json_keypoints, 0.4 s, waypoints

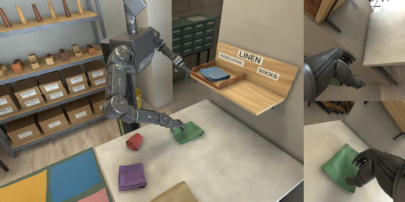R 400 -181 65, 10 12 -99, 64 75 15, 42, tips 12 12 104, 18 67 105, 3 67 105, -10 67 102, -24 69 92. L 360 280 157, 13 0 -99, -99 1 -13, 60, tips 13 -3 104, 18 -76 105, 3 -75 105, -11 -76 102, -23 -77 91. Base. Camera 662 -978 907, -38 72 -58, 90 42 -8
{"right": {"points": [388.4, -194.5, 183.8, 379.9, -204.1, 60.5, 420.0, -157.1, 69.9], "thumb": [12.3, 11.9, 103.8], "index": [18.1, 66.7, 105.1], "middle": [3.2, 67.2, 105.1], "ring": [-10.4, 67.4, 101.8], "little": [-23.6, 69.1, 92.2]}, "left": {"points": [343.5, 279.8, 276.0, 320.1, 280.2, 151.8, 398.9, 279.7, 162.4], "thumb": [12.7, -3.4, 104.3], "index": [17.6, -75.6, 105.3], "middle": [3.4, -75.3, 105.2], "ring": [-10.6, -75.7, 102.1], "little": [-22.9, -77.3, 90.9]}, "base": [0.0, 0.0, 0.000]}

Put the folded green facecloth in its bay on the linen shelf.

{"right": {"points": [383.6, -198.3, 131.2, 375.9, -207.4, 7.7, 415.9, -160.2, 17.6], "thumb": [12.3, 11.0, 104.8], "index": [18.1, 66.0, 105.1], "middle": [3.2, 67.3, 105.1], "little": [-23.5, 69.2, 92.2]}, "left": {"points": [343.8, 280.0, 275.9, 320.6, 280.4, 151.7, 398.7, 279.8, 162.2], "thumb": [12.7, -3.6, 104.3], "index": [17.5, -75.4, 105.3], "middle": [3.4, -74.9, 105.2], "ring": [-10.5, -75.2, 102.0], "little": [-22.9, -76.9, 91.2]}, "base": [-0.1, -0.1, 0.000]}
